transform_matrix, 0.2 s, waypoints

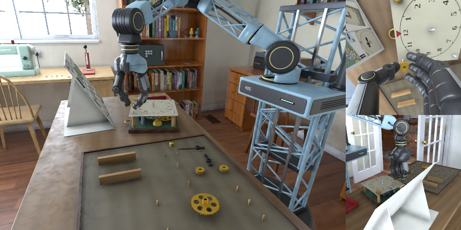R 692 -108 128, 0 0 -100, -87 50 0, 20, tips 0 -20 176, 30 15 177, 0 24 179, -30 16 177. Base. Camera 912 663 396, -42 -83 -38, -89 45 2
matrix: -0.501 -0.865 -0.001 0.692 -0.865 0.501 0.001 -0.108 0.000 0.002 -1.000 0.128; gripper: 0.020; thumb: 0.000 -0.020 0.176; index: 0.030 0.015 0.177; middle: 0.000 0.024 0.179; ring: -0.030 0.016 0.177
base: 0.000 0.000 0.000

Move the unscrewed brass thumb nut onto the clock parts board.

matrix: -0.603 -0.798 0.000 0.686 -0.798 0.603 0.001 -0.082 0.000 0.001 -1.000 0.144; gripper: 0.006; thumb: 0.000 -0.014 0.174; middle: 0.000 0.013 0.176
